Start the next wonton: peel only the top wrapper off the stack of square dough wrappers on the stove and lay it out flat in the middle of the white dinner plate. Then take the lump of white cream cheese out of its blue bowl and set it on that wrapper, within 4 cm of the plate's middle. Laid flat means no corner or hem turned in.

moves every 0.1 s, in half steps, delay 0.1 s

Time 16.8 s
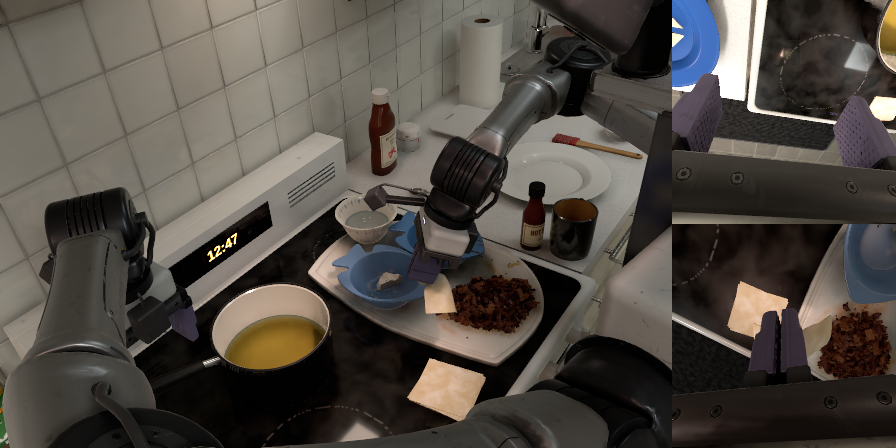C535 R520644424465594502507501600002e593598485 L437624366500600500561500579094e467574290

R547456595501536498500
R548460593500536500500
R549464594500536500500
R552468594501536498500
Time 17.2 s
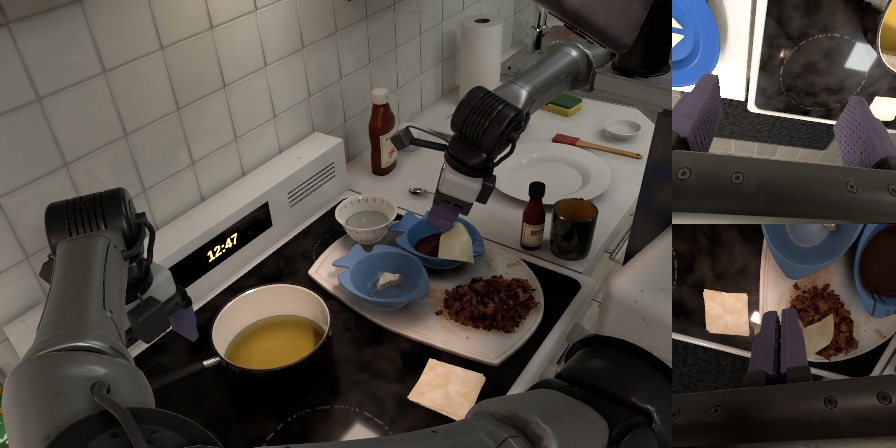C535 R530635443467594510532501595002e611595491 L437624366500600500561500579094e467574290

R556472596501536498500
R558478596500536500500e586496508
R560482597500536500500e586500505
R561486595500536500500e581504502
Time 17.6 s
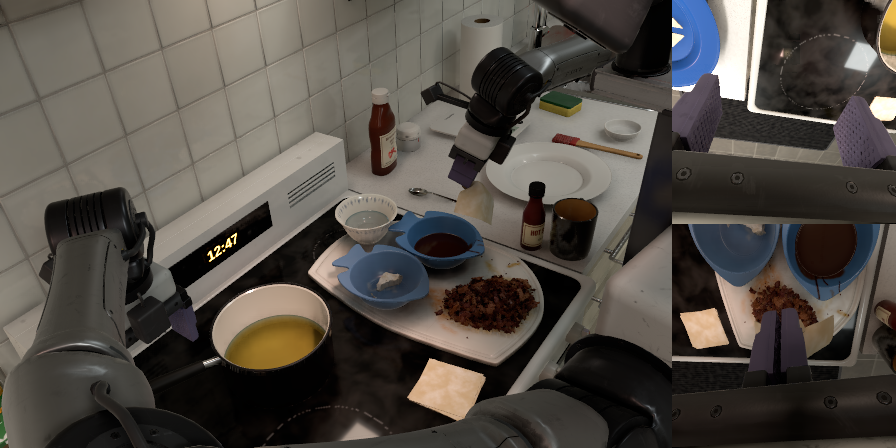C535 R542629463471594518555501583002e629594493 L437624366500600500561500579094e467574290

R562490593501536498500e579508501
R564494594501536498500e574510498
R565498596501536498500e573516496
R565502593500536500500e568516493
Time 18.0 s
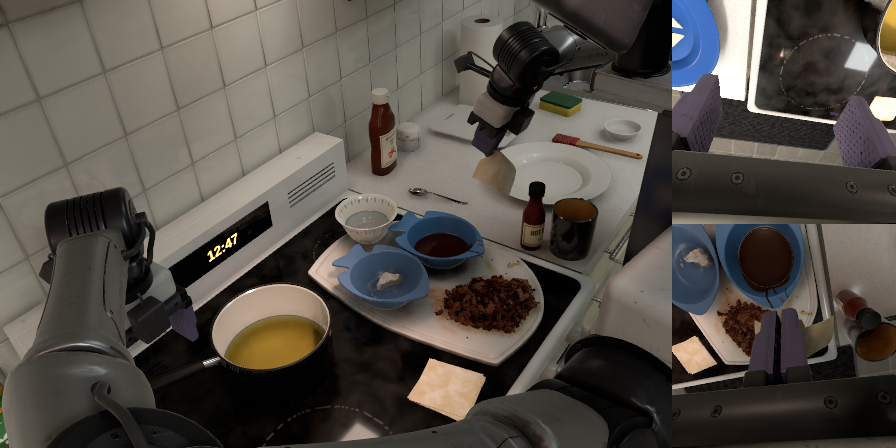C535 R555627483477594525575500567002e645596493 L437624366500600500561500579094e467574290

R566508588500538500500
R565512583500538500500
R563518577501538498500
R562524572501538498500
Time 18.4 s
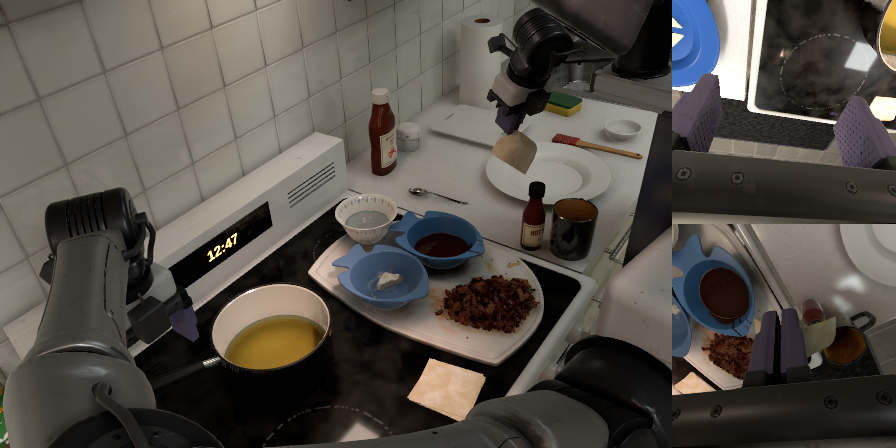C535 R568629501485594530590501544002e657601491 L437624366500600500561500579094e467574290

R563532567500536500500
R567542568500534500500e547524488
R569554566500534500500e545524487
R569562562500534500500e543526486
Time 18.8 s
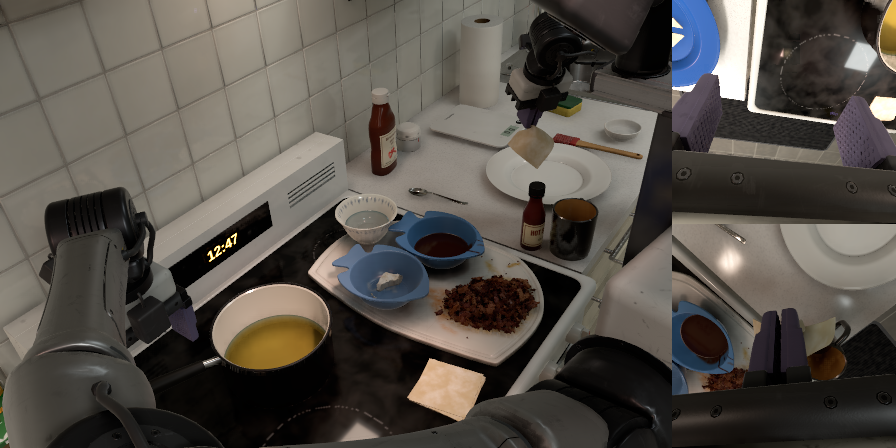C535 R582637515493594533598500520002e666606489 L437624366500600500561500579094e467574290

R568570553498534499500e538530487
R567574548498534499500e532530488
R559574541500534500500e527524489
R554572534500530500500
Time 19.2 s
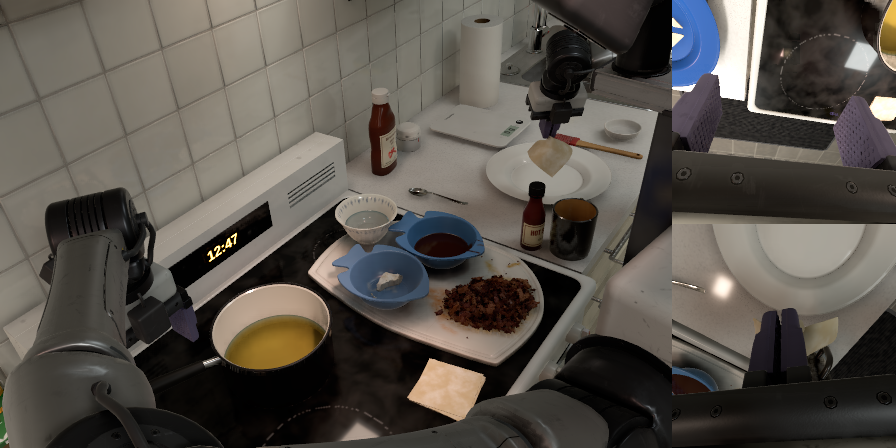C535 R596651526501595532600500496002e674611486 L437624366500600500561500579094e467574290

R541556525500522500500
R529538518500516500500
R513518509
hold
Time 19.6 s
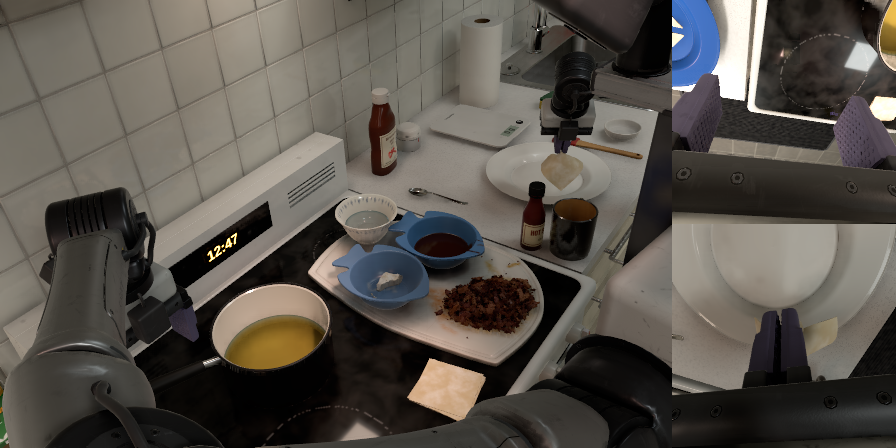C535 R604662531506595531598500481002e676614485 L437624366500600500561500579094e467574290

R500500500
hold
hold
hold
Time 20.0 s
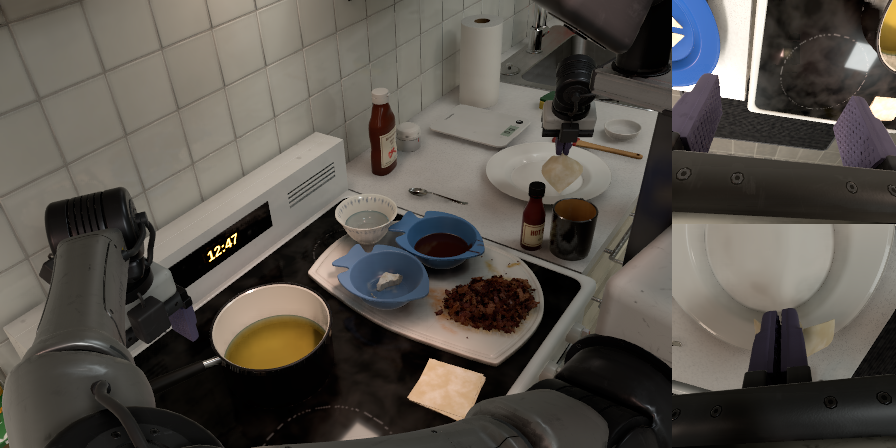C535 R604662531506595532598500481002e676614485 L437624366500600500561500579094e467574290

hold
hold
hold
hold
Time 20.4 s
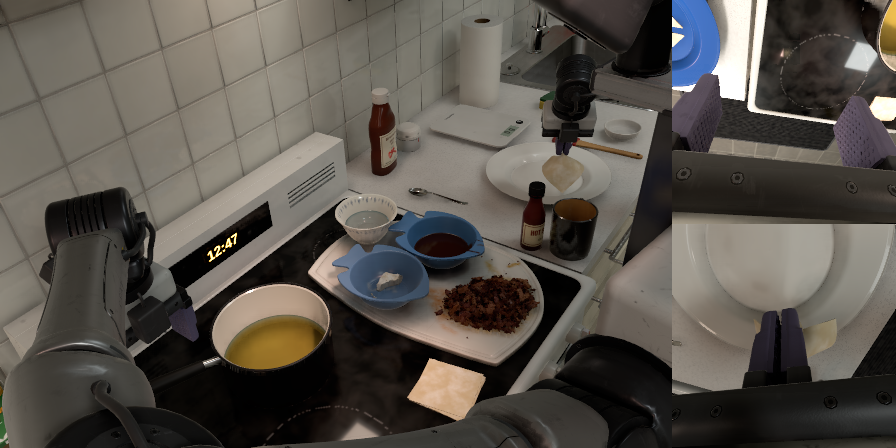C535 R604662531506595532598500481002e676614485 L437624366500600500561500579094e467574290

hold
hold
hold
hold
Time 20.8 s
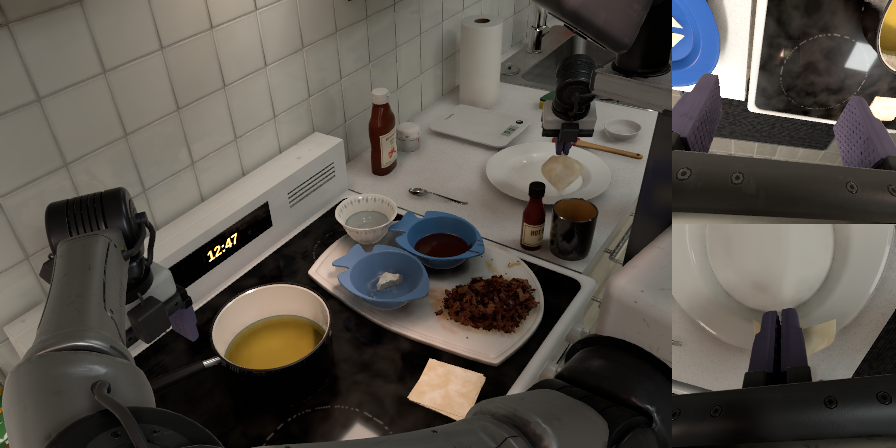C535 R604662531506595532598500481002e676614485 L437624366500600500561500579094e467574290

hold
hold
R500514514
R500530532
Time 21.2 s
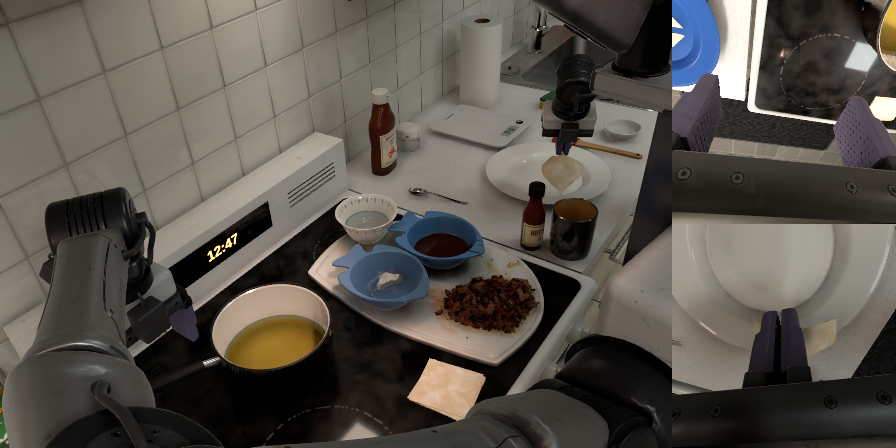C535 R604662531506595532598500481002e676614485 L437624366500600500561500579094e467574290

R501542544501502498500
R501546549
R500548553
R502548554
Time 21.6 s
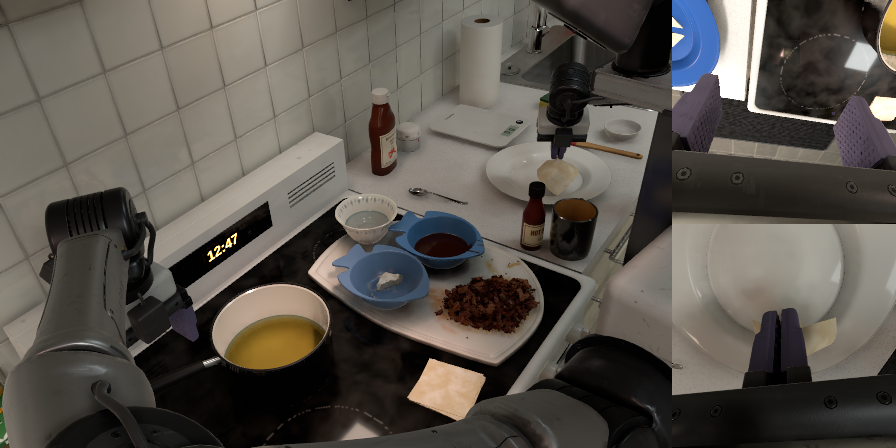C535 R604671540507595532598499480002e671617487 L437624366500600500561500579094e467574290

R500546556
R500544556
R500542553
R499536548
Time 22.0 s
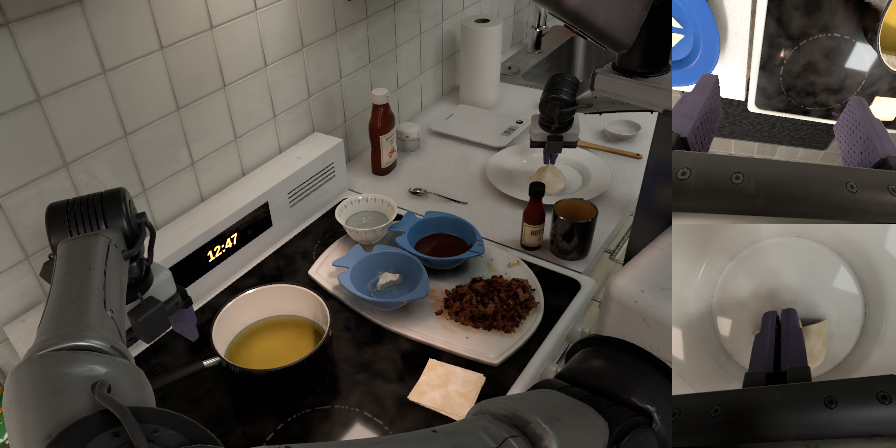C535 R604680552507595532598499480002e664620490 L437624366500600500561500579094e467574290

R500528539
R499518526
R500508514
R499502504
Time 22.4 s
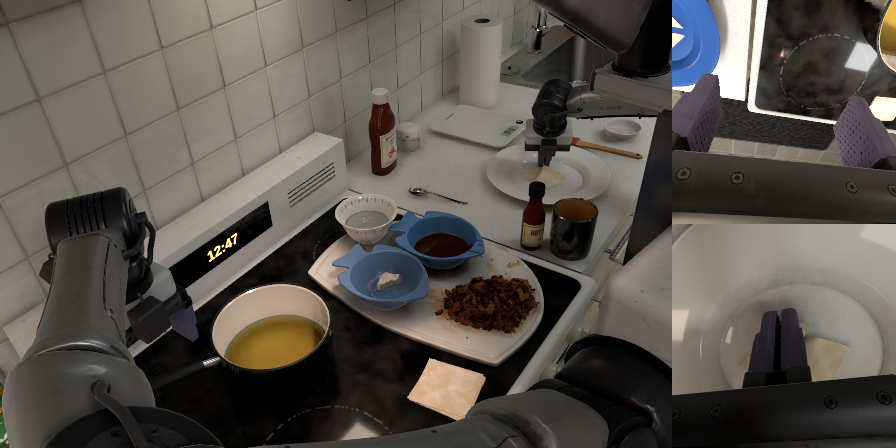C535 R604686559507595532598499480002e660622492 L437624366500600500561500579094e467574290

hold
hold
R500500500500500500540
R500500500500500500540
R500500500500500500540
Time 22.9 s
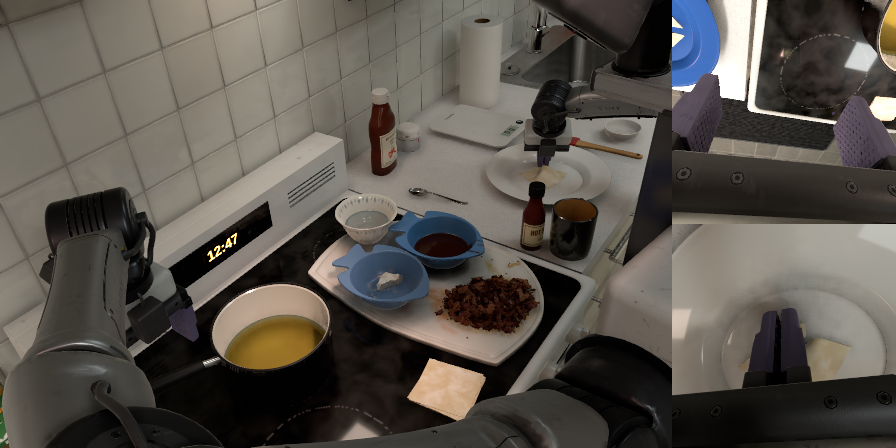C535 R604686559507595532598500480002e660622492 L437624366500600500561500579094e467574290

R500500500500500500540
hold
hold
hold
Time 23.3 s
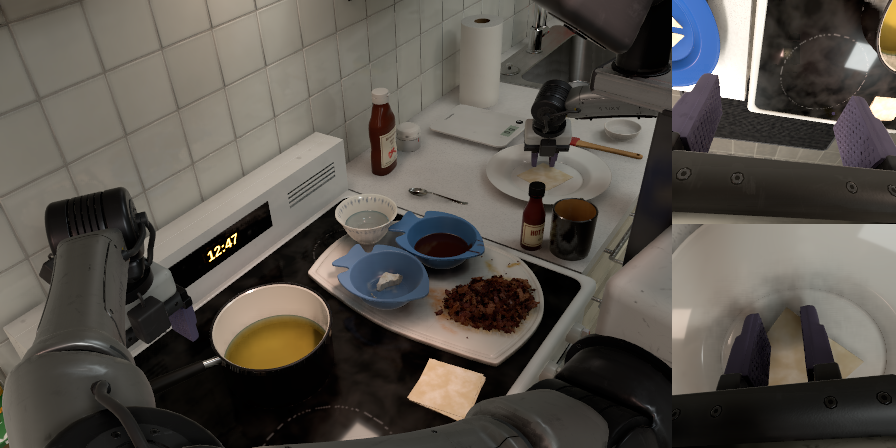C535 R604686559507595532598500480037e660622492 L437624366500600500561500579094e467574290

hold
R498490499e499490502
R495472497e503480499
R491448496
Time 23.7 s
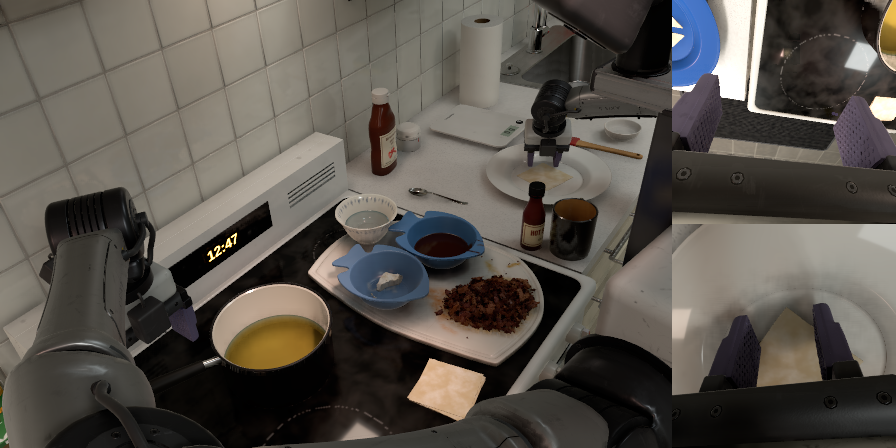C535 R604684559507594532598500480046e660620492 L437624366500600500561500579094e467574290

R487430494
R479414485
R468406476
R454406464
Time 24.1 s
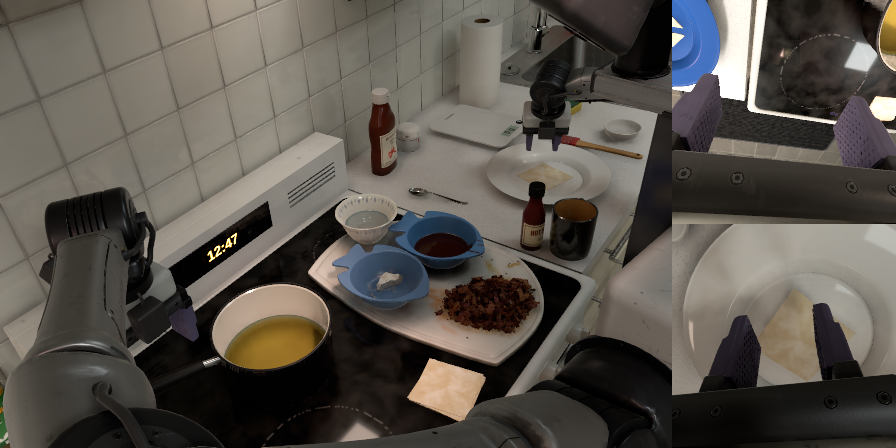C535 R600669556507594532598500480046e661615491 L437624366500600500561500579094e467574290

R443418452
R432436439
R426456430497504501500
R421474424e457478510
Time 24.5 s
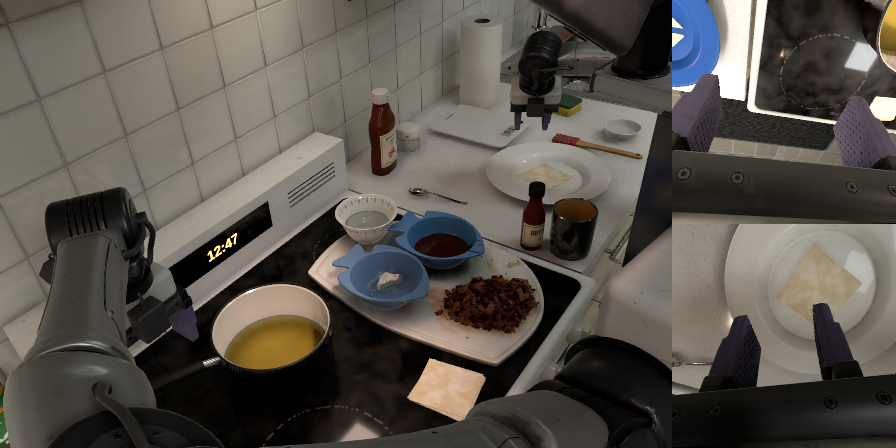C535 R588654546507594532598500480046e656610493 L437624366500600500561500579094e467574290

R418488422497504501500
R419496420
R418502418498504499500
R420502419
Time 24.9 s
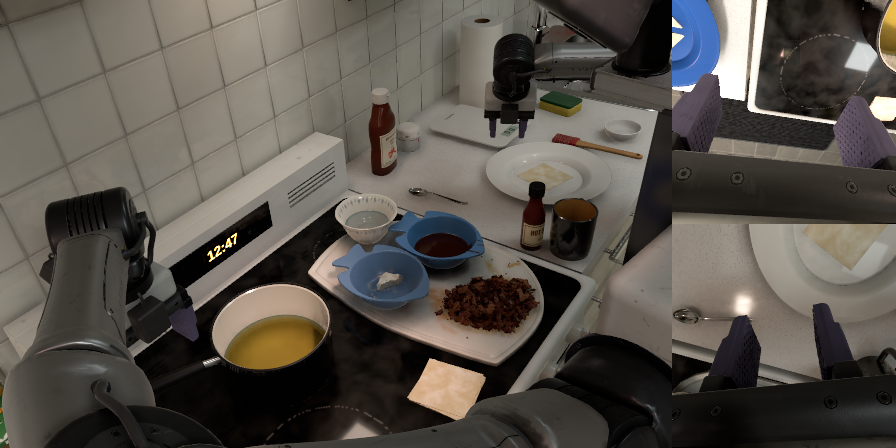C535 R572651530507595531597500477046e645607495 L437624366500600500561500579094e467574290

R417500419499502502500
R419500420499502502500e426488502
R419500420497502501500e421484499
R419500420497502501500
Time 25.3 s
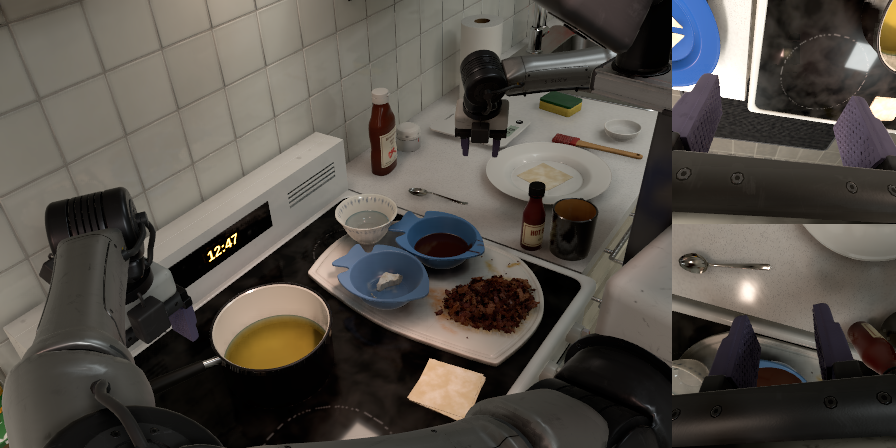C535 R555651513508595530597500475046e630605495 L437624366500600500561500579094e467574291

R419500420497504501500
R419502420
R419502420500502500500
R420504419499502502500
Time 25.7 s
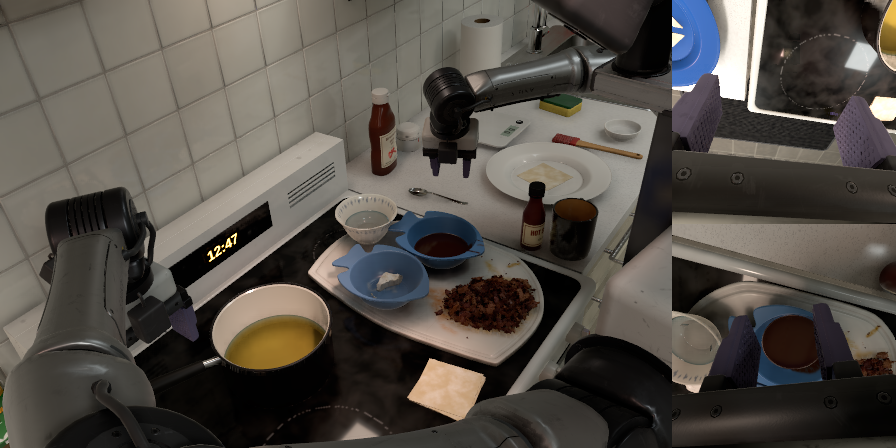C535 R538651497509595529596499473046e612605493 L437624366500600500561500579094e467574291

R421508417497504501500
R423514418497504501500
R425524418496504502500
R429530420495504504500e422510466
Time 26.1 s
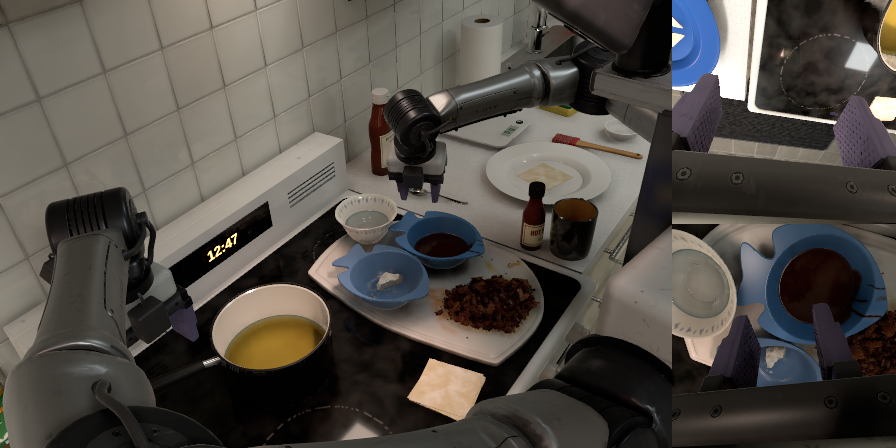C535 R521653480509596527596499471046e594606488 L437624366500600500561500579094e467574291

R435534424493506503500e427516465
R448530438
R464526454497504501500
R478514473
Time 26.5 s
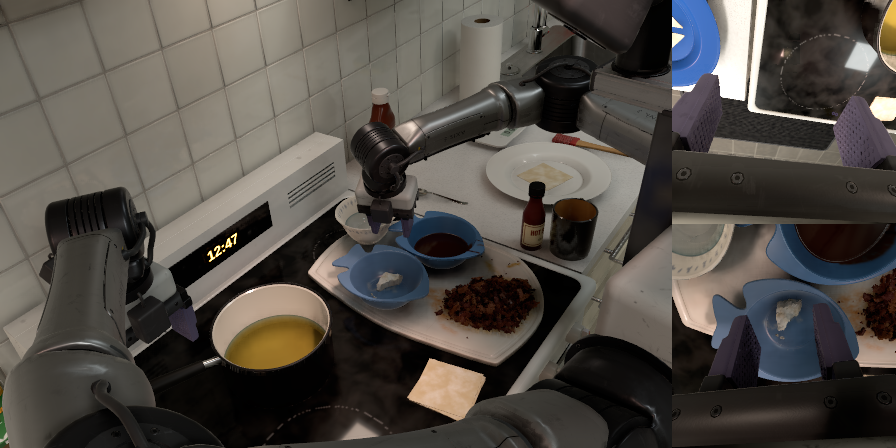C535 R510659467509597524595499468046e583609482 L437624366500600500561500579094e467574291

R491508489
R498502499499500502500
hold
hold
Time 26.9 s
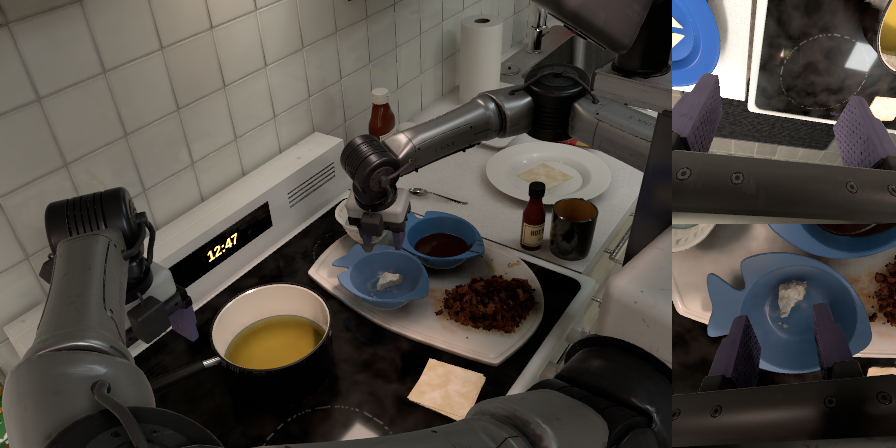C535 R507661463508597523594500466046e580610480 L437624366500600500561500579094e467574290

R498518492496496502500
R500538483492492502500
R501556477488488504500
R500564478488486504500
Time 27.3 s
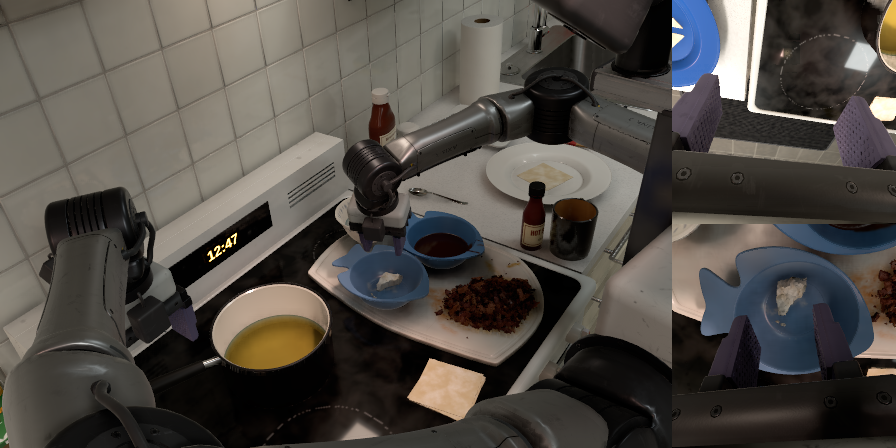C535 R507666461507598520595500470046e580615481 L437624366500600500561500579094e467574290

R500566486491490503500
R500562493
R501548498
R502534501
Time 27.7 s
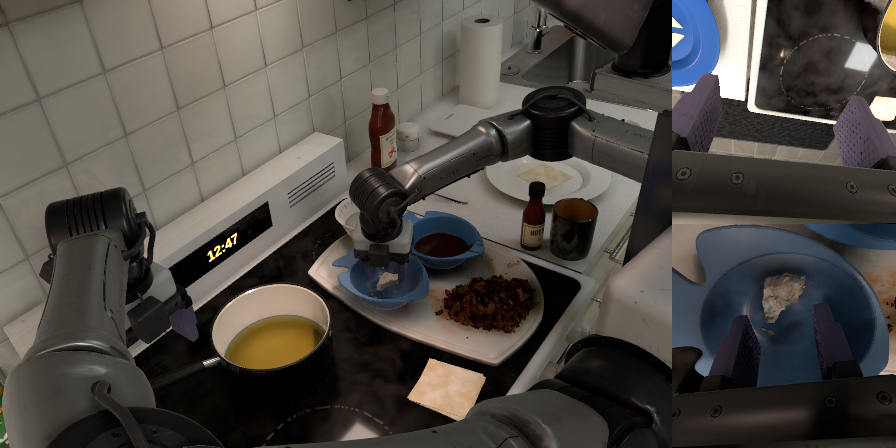C535 R507679458504599514597500475046e581623481 L437624366500600500561500579094e467574290

R501524503
R501520503
R499512502
hold
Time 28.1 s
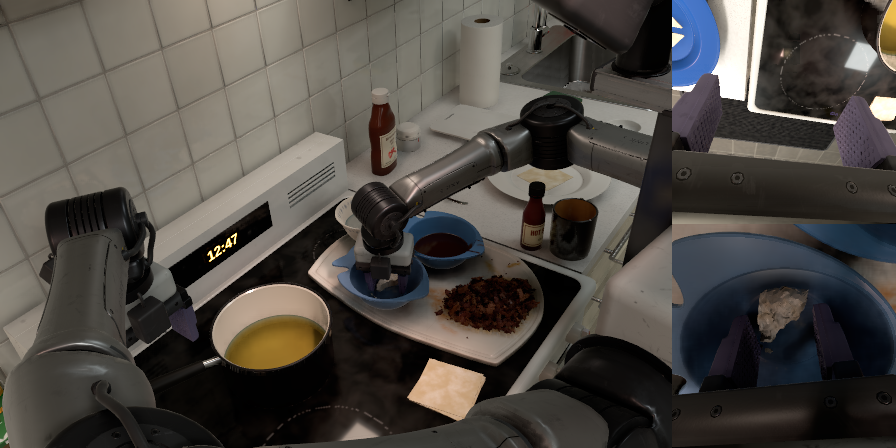C535 R507684458504599515597500475046e581625481 L437624366500600500561500579094e467574290

R500500500
hold
R500500500500500500497
R500500500500500500496
hold
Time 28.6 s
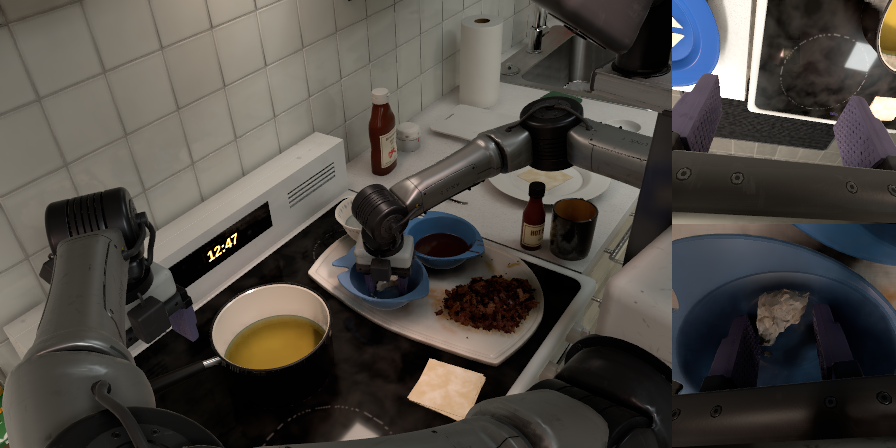C535 R507685459504599515597500475045e581625481 L437624366500600500561500579094e467574290

R500500500500500500497
hold
R500500500500500500497
hold
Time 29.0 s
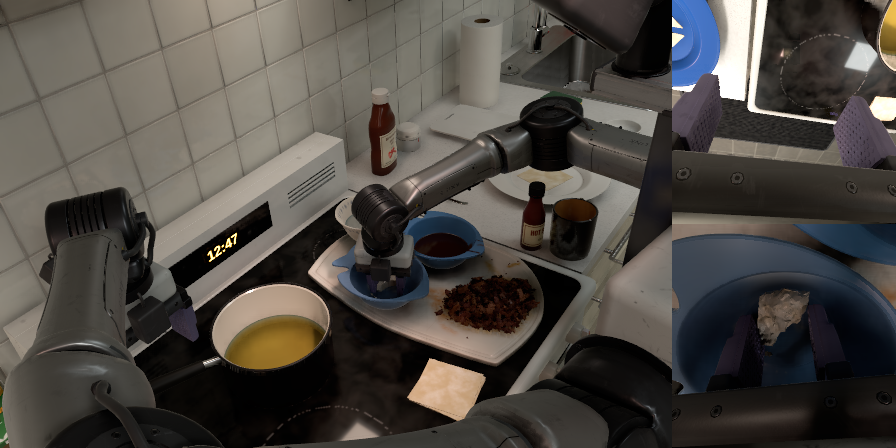C535 R507685459504599515597500475039e581625481 L437624366500600500561500579094e467574290

hold
R500498500500500500497
R500490500
R499478497
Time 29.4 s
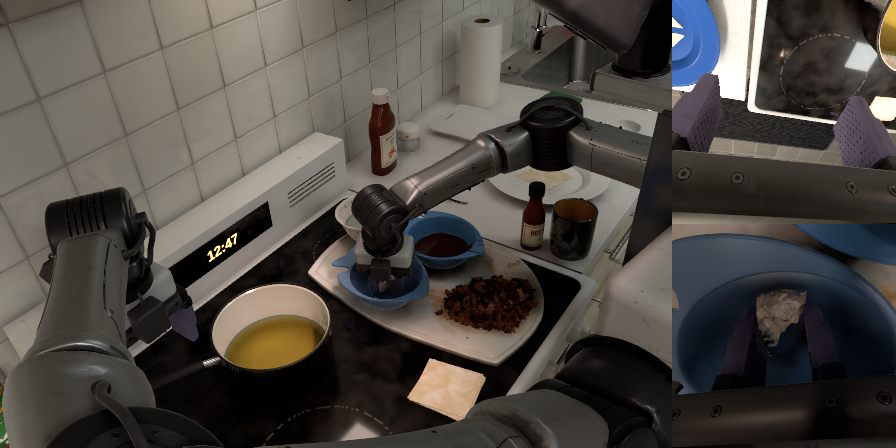C535 R507684458504599515597500475033e581625481 L437624366500600500561500579094e467574290

R499466497
R498456496
R499444494
R497436493
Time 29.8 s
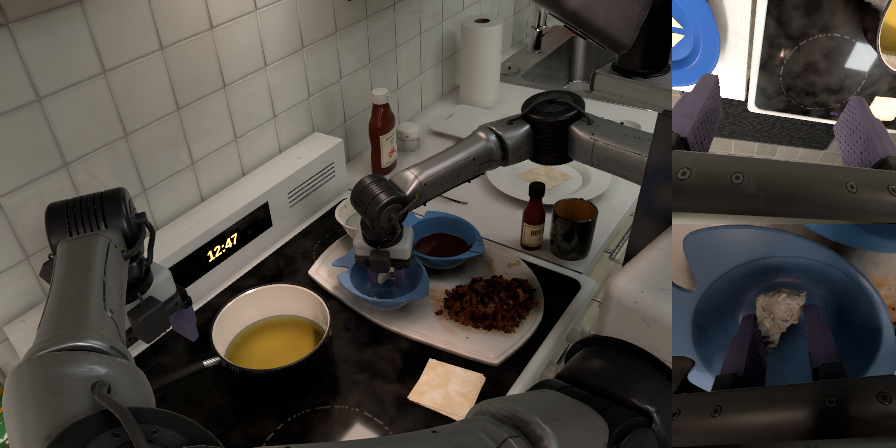C535 R507678458504599515597500475033e581622481 L437624366500600500561500579094e467574290

R499442494
R498456496
R499476497
hold
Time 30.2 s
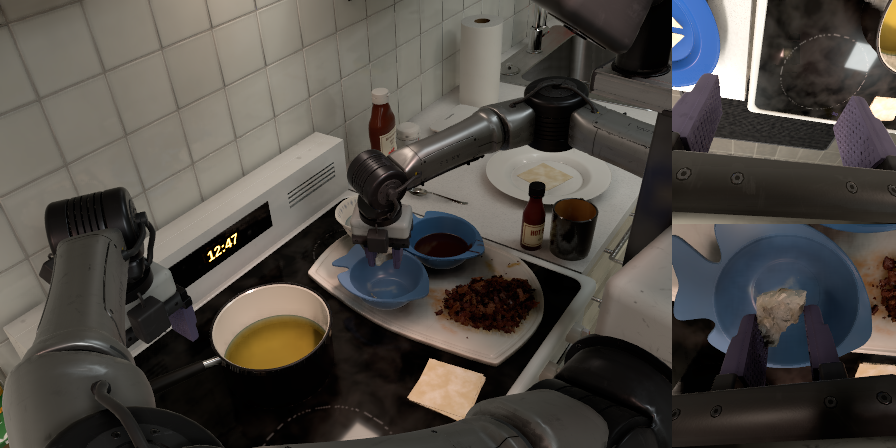C535 R507666457504599515597500475033e581615481 L437624366500600500561500579094e467574290

hold
hold
R509490511503498499500
R521478526506496499500
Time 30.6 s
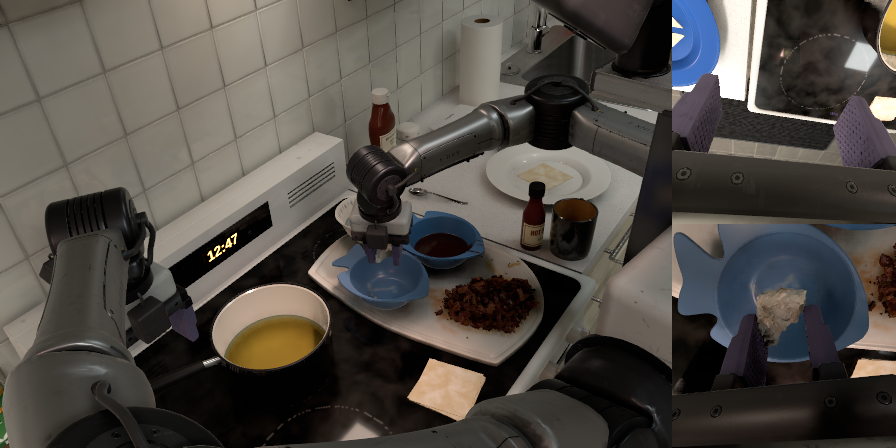C535 R507665457504599515597500476033e581615481 L437624366500600500561500579094e467574290

R534464543508496498500
R543456554508494498500
R555454564509494497500
R566460574509494497500
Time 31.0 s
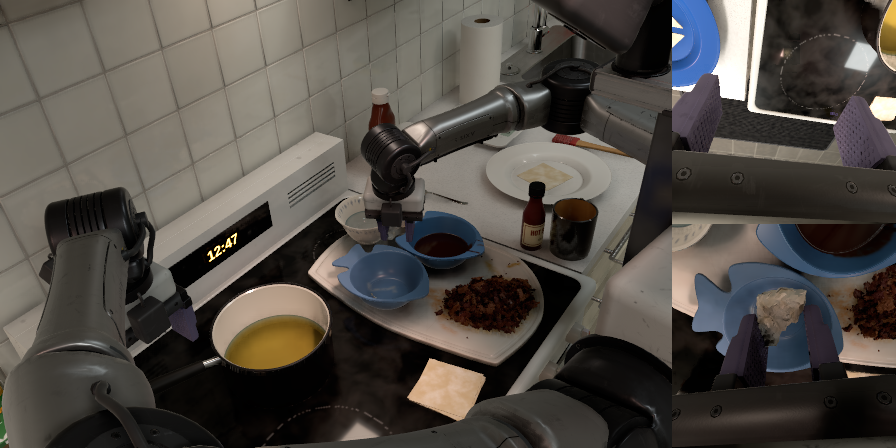C535 R516657468504598521598500480033e591609486 L437624366500600500561500579094e467574290

R573472577507494497500e587474533
R577484579
R578492577503498499500
R579496576
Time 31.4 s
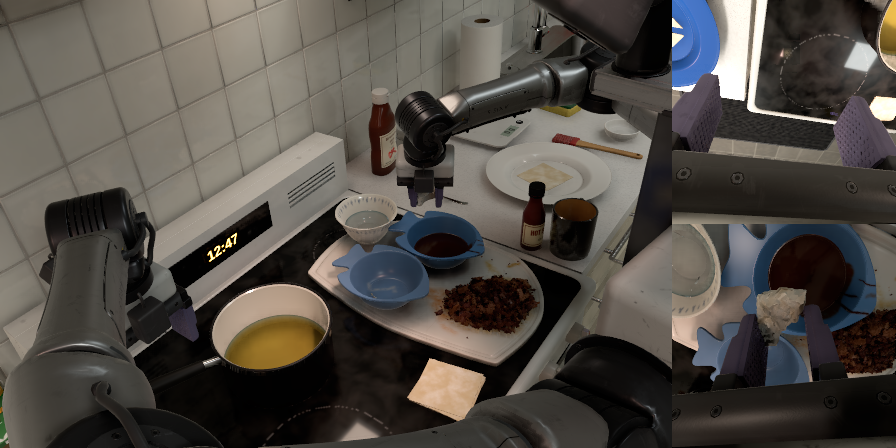C535 R532653484504597525598500483033e609606493 L437624366500600500561500579094e467574290

R579500576
R581502577
R581500577501498498500
R579500576
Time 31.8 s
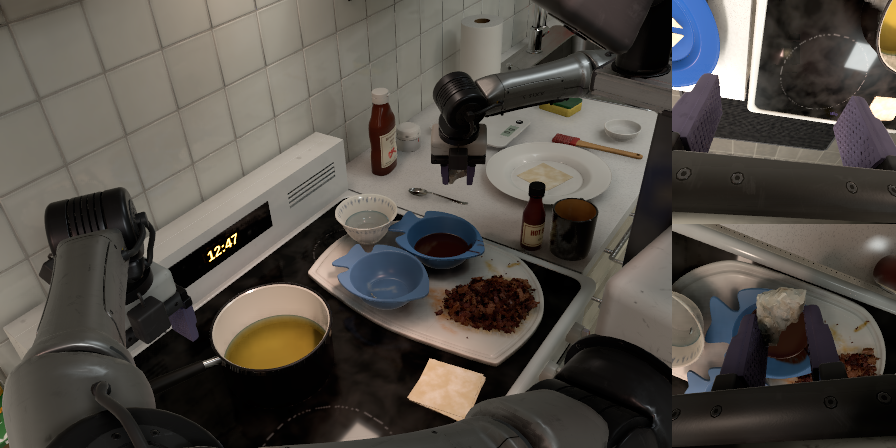C535 R548653499504597525599500483033e628607495 L437624366500600500561500579094e467574290

R579500576503498499500e580500499
R579500576e575500496
R581502577e575504493
R579506576
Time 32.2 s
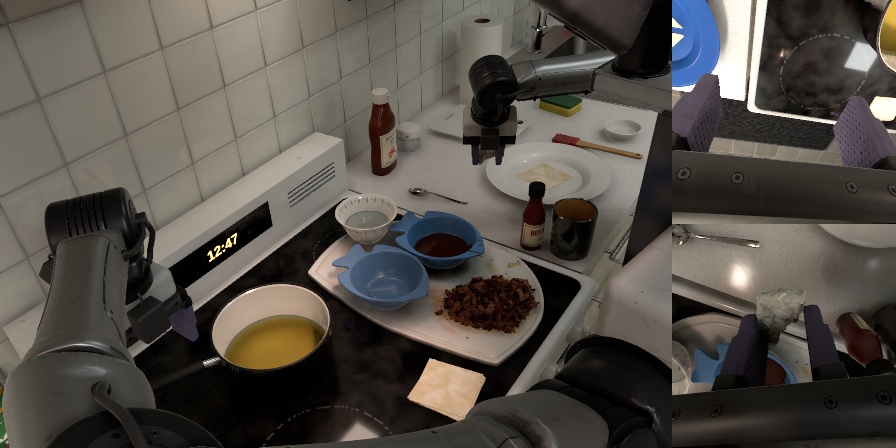C535 R565653515504596526599500484033e644608495 L437624366500600500561500579094e467574290

R581514572500498500500
R581522570500496500500
R581534565497496501500
R578546560493496500500
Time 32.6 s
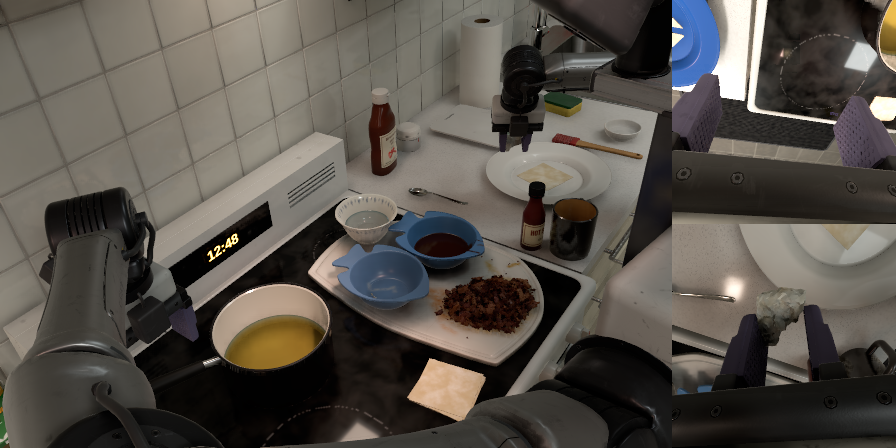C535 R581657530503597525599500486033e657612492 L437624366500600500561500579094e467574290

R575556554490496500500
R571564549492494502500e541520487
R570570543492494502500e531518490
R563572538490494500500
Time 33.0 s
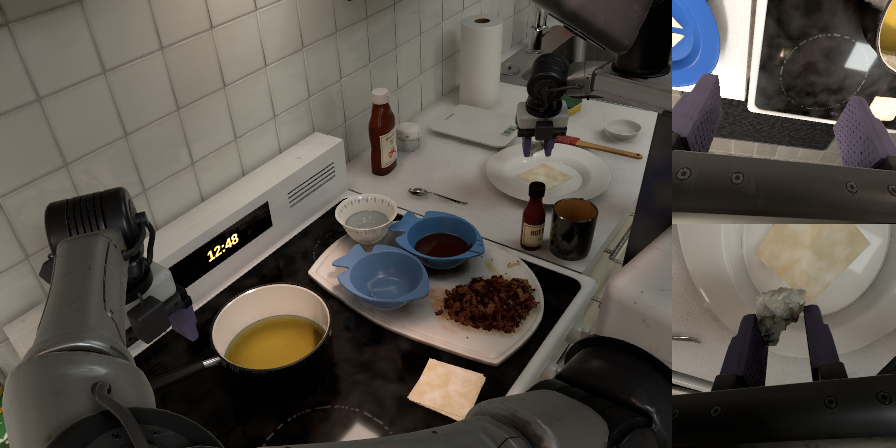C535 R596670540502598519600500490033e666616490 L437624366500600500561500579094e467574290

R546570529
R526564518
R512552508
R503538502500500500500
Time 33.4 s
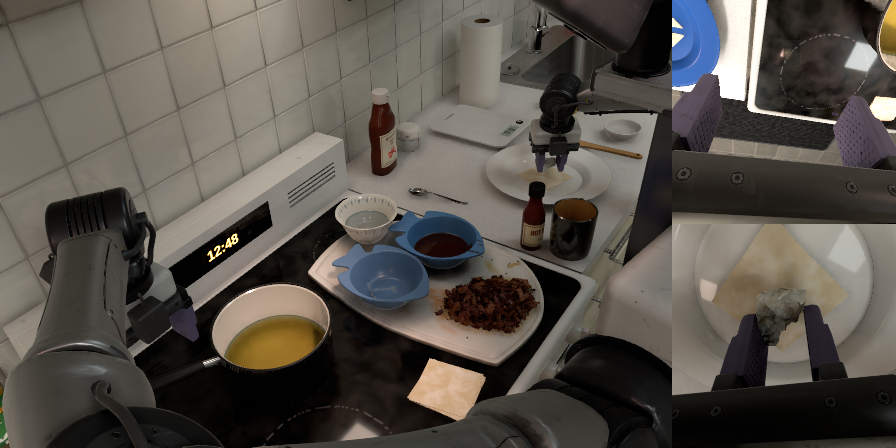C535 R603683544502599516600500492033e667621489 L437624366500600500561500579094e467574290

R500526500
R498520499
R498512499
hold
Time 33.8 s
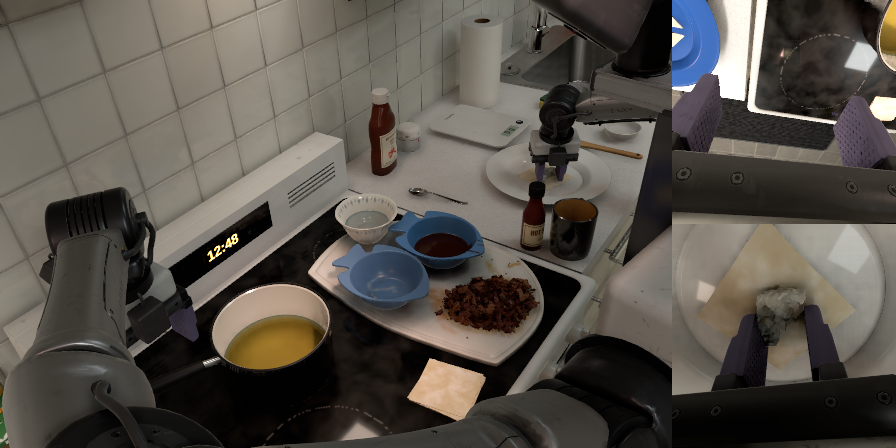C535 R603688544502599516600500492033e666622490 L437624366500600500561500579094e467574290

hold
R500500500500500500512
hold
hold
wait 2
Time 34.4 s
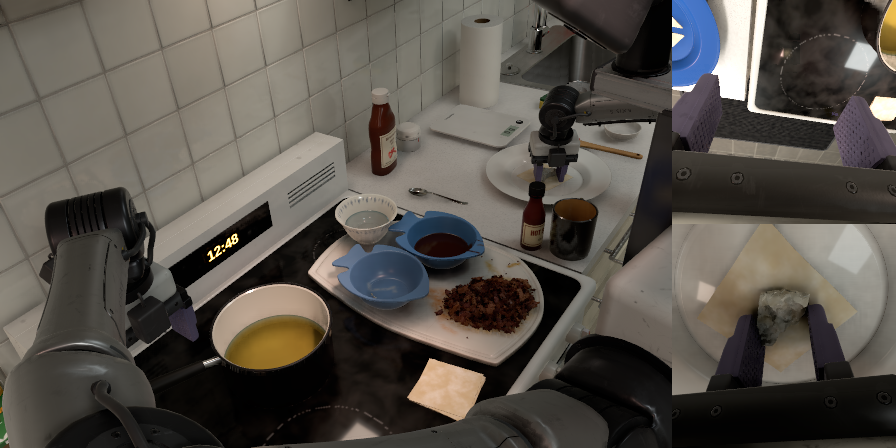C535 R603688544502599516600500492045e666622490 L437624366500600500561500579094e467574290

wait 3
R502486501
R502472504
R504462508
R505462511
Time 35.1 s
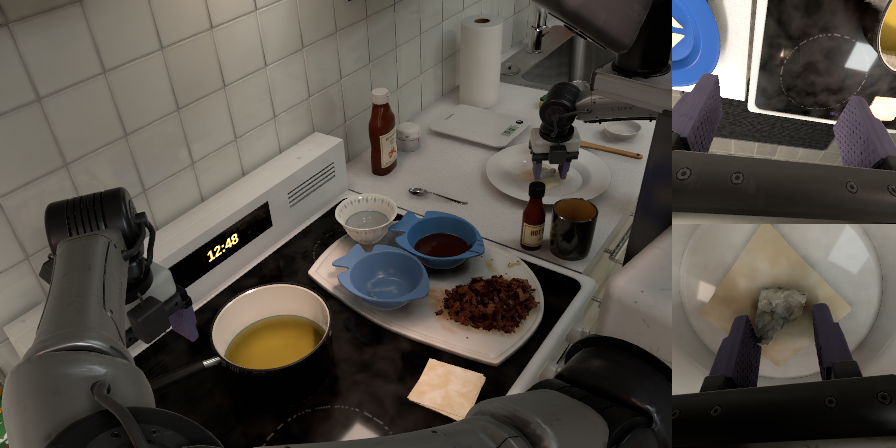C535 R604684545502599516600500492045e667621489 L437624366500600500561500579094e467574290

R507464515
R508468517
R508472520
R508478520
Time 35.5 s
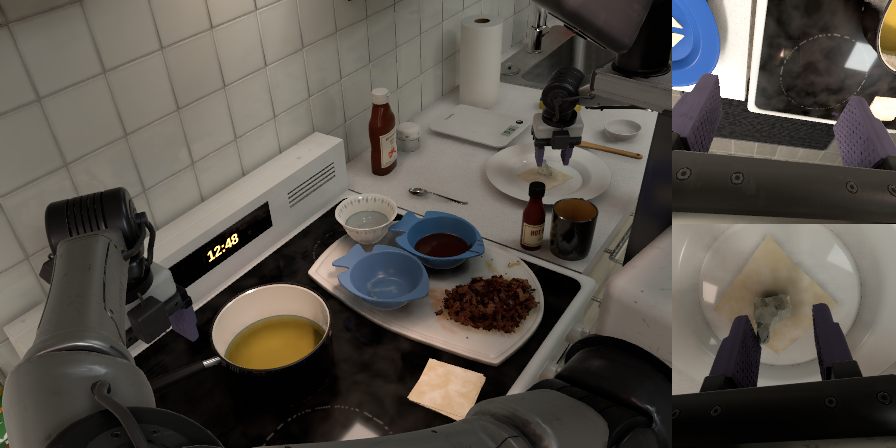C535 R605677548502599516600500492045e667619489 L437624366500600500561500579094e467574290

R505486513
hold
hold
hold
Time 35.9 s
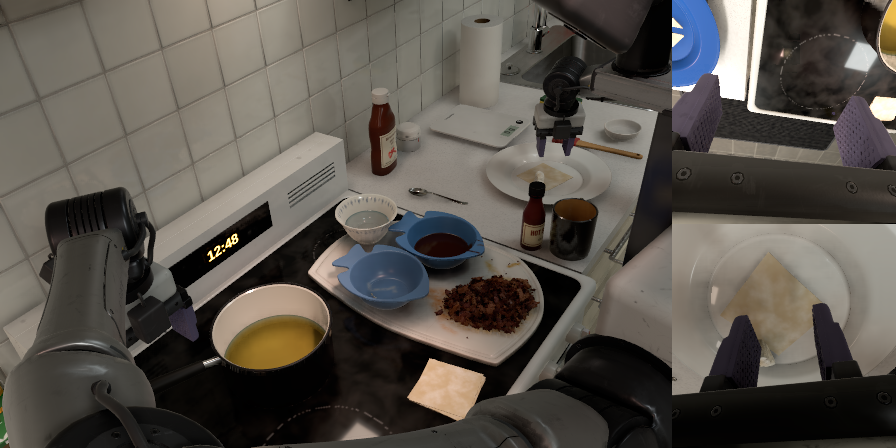C535 R606675550502599516600500492045e666619490 L437624366500600500561500579094e467574290

hold
hold
hold
R487498491500496500500
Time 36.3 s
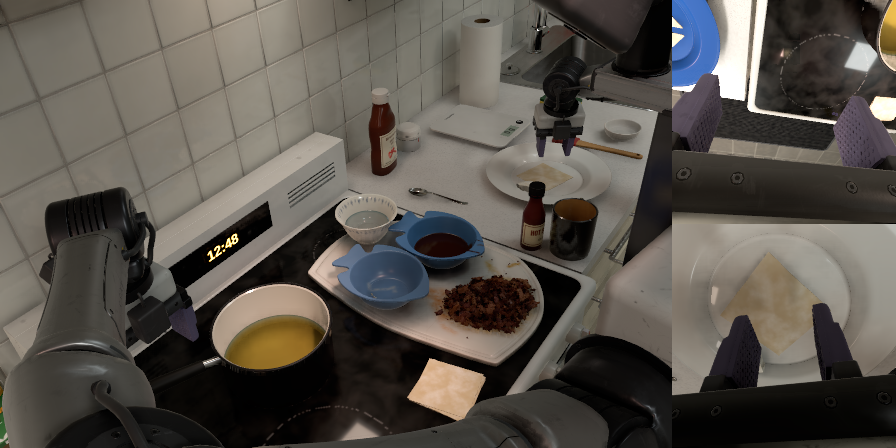C535 R606675550502599516600500492045e666619490 L437624366500600500561500579094e467574290

R471496482499494502500
R455492474499492502500
R447490468497490501500e478490507 Le501500498
R443490463498488499500e474488509
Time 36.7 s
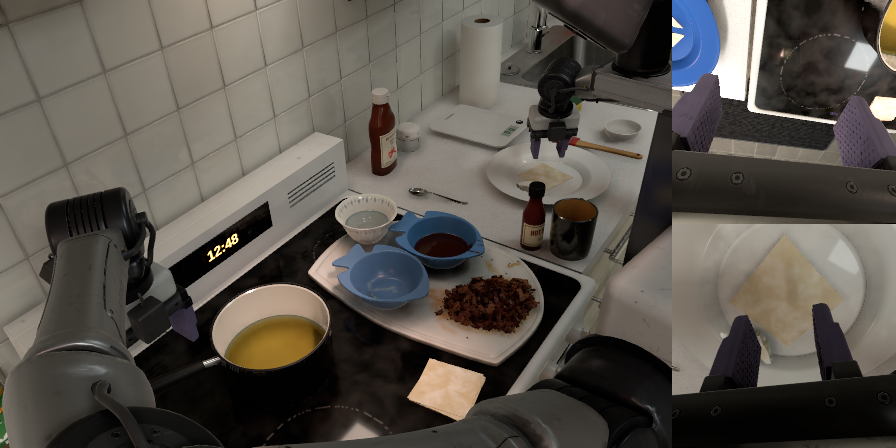C535 R599674546500599515600500496045e664618491 L437624366500600500561500579094e467574290

R445490467498488499500
R456494472497492501500
R467494480499494502500
R483498489
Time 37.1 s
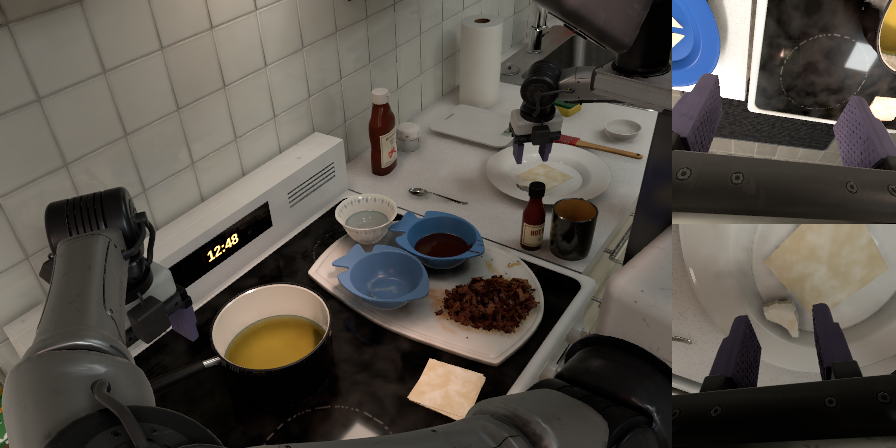C535 R589672540499599514600500503045e659617492 L437624366500600500561500579094e467574290

hold
hold
hold
R502502501504510498516
